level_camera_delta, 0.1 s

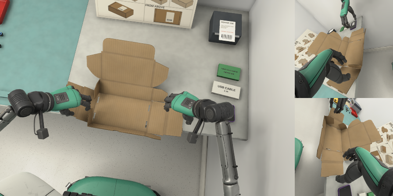R 132 926 276, 2 100 -1, -79 2 61, 70, tips 15 4 125, 21 89 125, 4 89 125, -13 90 122, -27 91 109. L -213 914 290, 11 99 5, -90 12 -43, 39, tips 15 -18 125, 24 -71 126, 6 -72 125, -10 -40 66, -22 -39 59. Base. Camera 1829, 2 94 34, 100 -3 0

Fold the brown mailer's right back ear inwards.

R534501495499504498499t499500500i500499500m501501501r500500500l500501499 L539500513498507507484t501487497i499509498m500509497r500499498l501500498 B500500500
